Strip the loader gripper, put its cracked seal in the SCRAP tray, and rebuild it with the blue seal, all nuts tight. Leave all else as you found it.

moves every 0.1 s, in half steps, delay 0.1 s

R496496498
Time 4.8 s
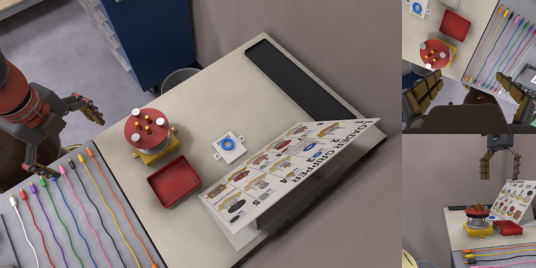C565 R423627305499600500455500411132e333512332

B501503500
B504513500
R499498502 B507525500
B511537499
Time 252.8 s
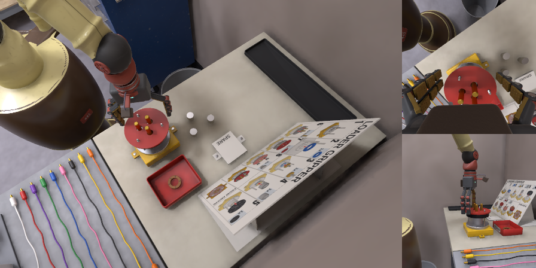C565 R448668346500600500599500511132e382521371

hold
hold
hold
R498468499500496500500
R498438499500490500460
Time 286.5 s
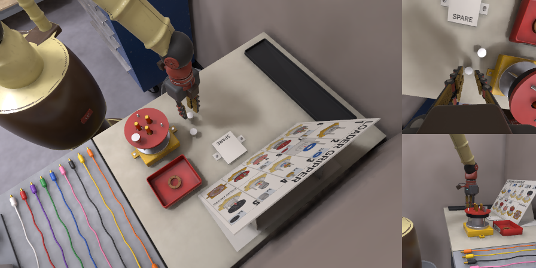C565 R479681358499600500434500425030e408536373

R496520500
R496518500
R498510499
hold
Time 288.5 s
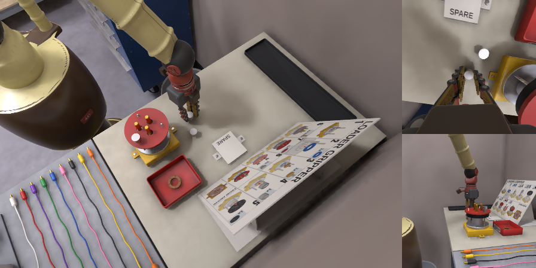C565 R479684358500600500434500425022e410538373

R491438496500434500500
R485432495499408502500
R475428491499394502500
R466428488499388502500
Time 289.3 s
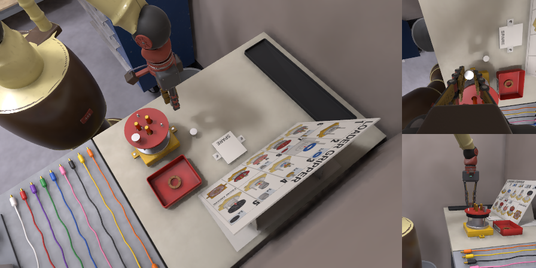C565 R468658354500600500557500418022e391523375

R437452479499386502500
R435454478499386502500
R435458478499388502500
R433468478499392502500
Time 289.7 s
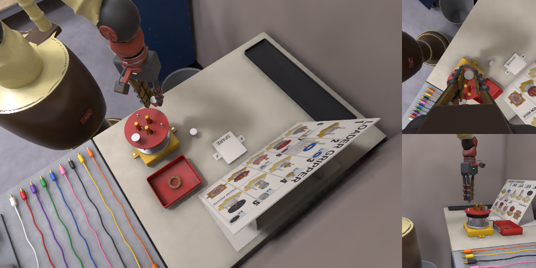C565 R455649350501600500599499485022e378516376

R437480479499398502500
R449504482499408502500
R463522486497422501500
R480534491497438501500
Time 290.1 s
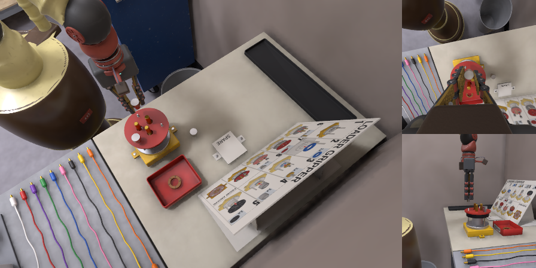C565 R444648346500600501585500553022e368513377

R490534498499452502500
R494528499500474500500
R496520498
R496508498
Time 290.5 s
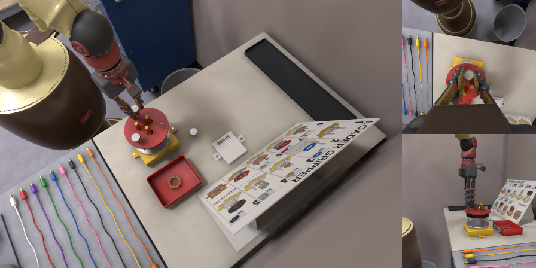C565 R443655346500600500567500574022e371514375

R496502500500500500500
hold
hold
R497506501
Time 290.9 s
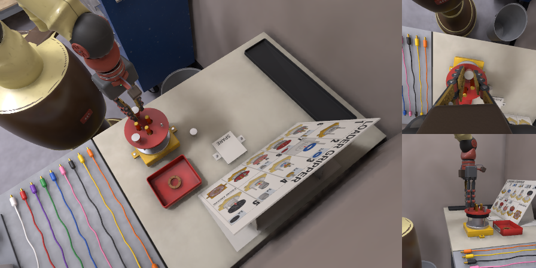C565 R442656346500600499567501574022e371515375

R497512501502508501500
R497510501503548499500
R497504501501592498500
R497504501501616498500
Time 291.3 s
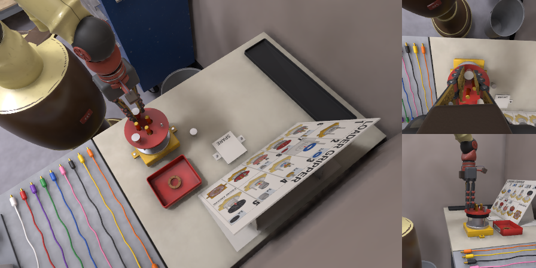C565 R442657345500600500582500558022e373515375

R497502501503622499500
R497502501503622499500
R499502502501622498500
R499502502501622498500
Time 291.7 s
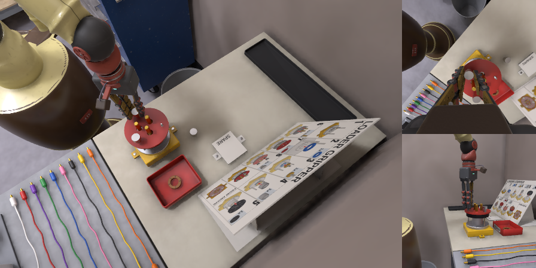C565 R442657345500600500597500476022e373515374

R499502502501622498500
R499502502501622498500
R499502502502622496500
R499502502502622496500
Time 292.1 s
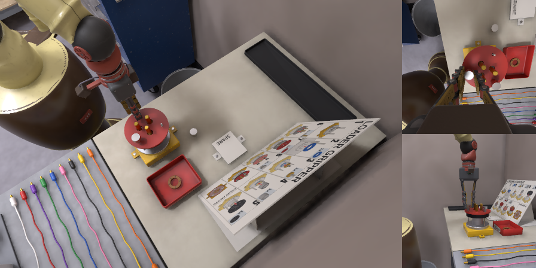C565 R442657345499600500544500410022e373515375

R499502502501622498500
R499502502501622498500
R500502500501622498500
R500502500501622498500
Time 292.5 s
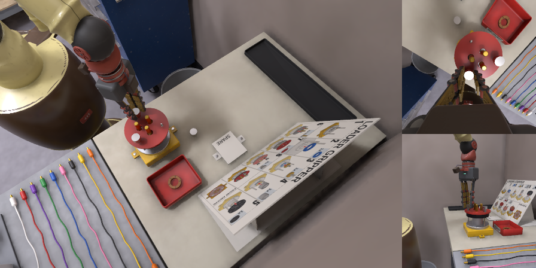C565 R442657346499600500460500408022e373515375

R500502500501622498500
R500502500502622496500
R500502500502622496500
R500502500499622497500
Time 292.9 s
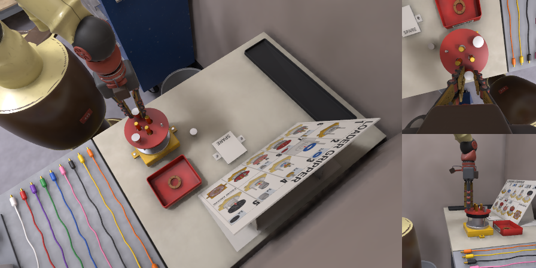C565 R442657346499600500404499471022e373515374

R500502500499622497500
R500502500501622498500
R498502499502622496500
R498502499500622496500
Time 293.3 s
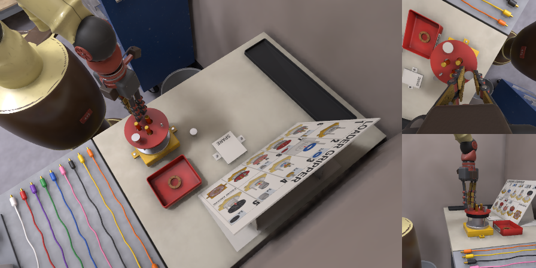C565 R442657346499600500416499554022e373516374

R498502499499622497500
R498502499499622497500
R498502499501614498500
R498502499500574500500
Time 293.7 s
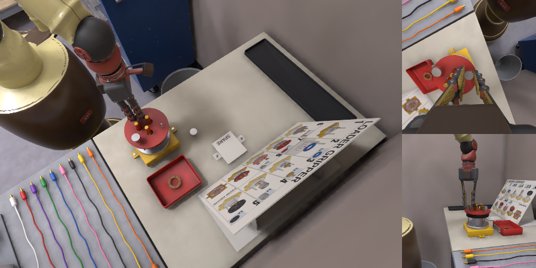C565 R442658346500600500487500599022e373515374

R497502501500530500500
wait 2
R497502501500500500510
R497502501500500500507
hold
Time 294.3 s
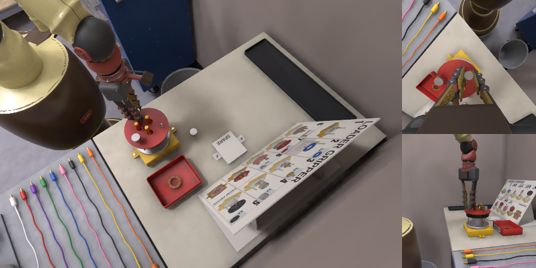C565 R442658346499600500509500600022e373515374

hold
hold
R498498499
R496496498499492497500
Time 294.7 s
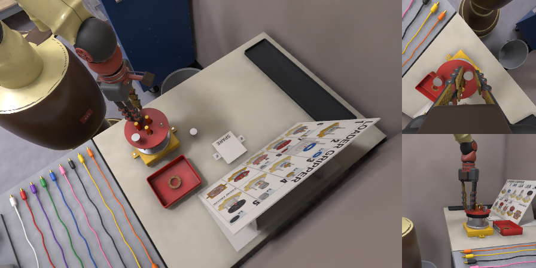C565 R443658346499600500509500600029e373516374

R496494498498454499500
R496492498500412500500
R498492499500388500500
R498496499500382500500
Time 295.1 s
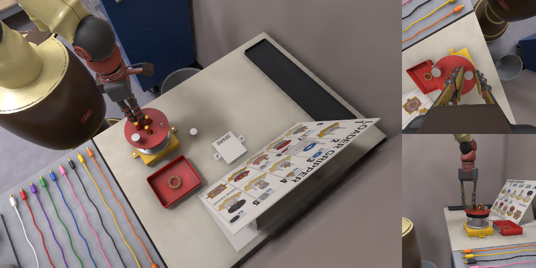C565 R442658346500600500467500594029e373515375

R498498499499382502500
R496498498499382502500
R496496498500382500500
R496496498500382500500
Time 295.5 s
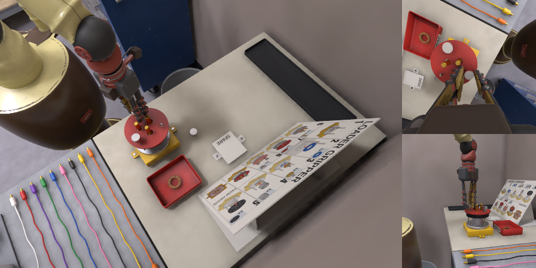C565 R442658346500600500407500537029e373515375

R496496498500384500500
R498498499500384500500
R498498499500382500500
R498498499497382501500
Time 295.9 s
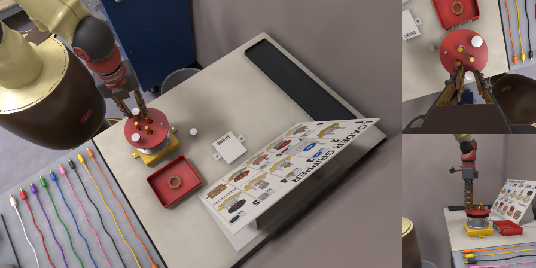C565 R442658346500600500410500455029e372515375

R496496498497382501500
R496496500500382500500
R496496498500384500500
R498498499500384500500
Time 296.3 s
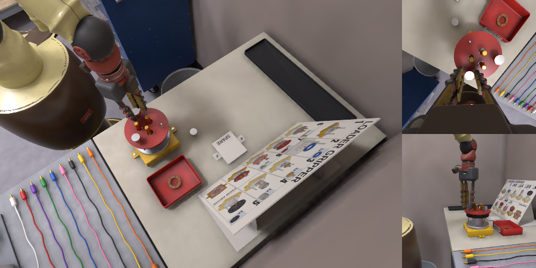C565 R442657346500600500475500403029e372515375

R498498499499382502500
R498498499499382502500
R498496499500382500500
R496496498500382500500
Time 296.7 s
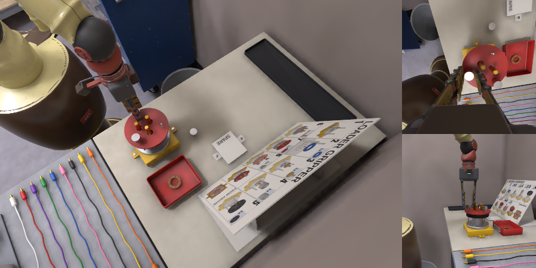C565 R443658346499600500556501417029e373515374

R496496498498382499500
R496498498498392499471
R497498501500430500500
hold
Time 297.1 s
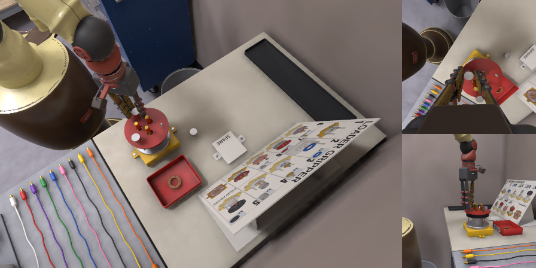C565 R442658346500600500598500481029e373515375

R498496499500496500500
hold
hold
hold
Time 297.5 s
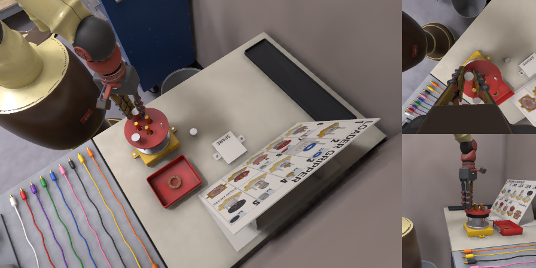C565 R442658346499600500599501486023e373515374

hold
R498496499501508498500
R498496499501546498500
R498496499501590498500
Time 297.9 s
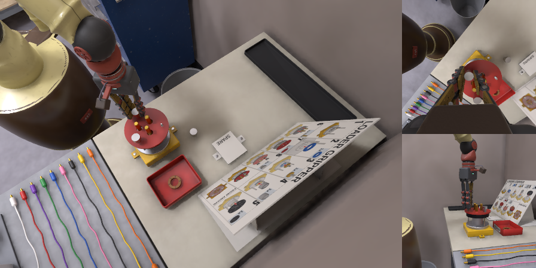C565 R442658346499600500598501481022e373515374

R498496499501612498500
R496496498501616498500
R496496498501618498500
R496496498501618498500
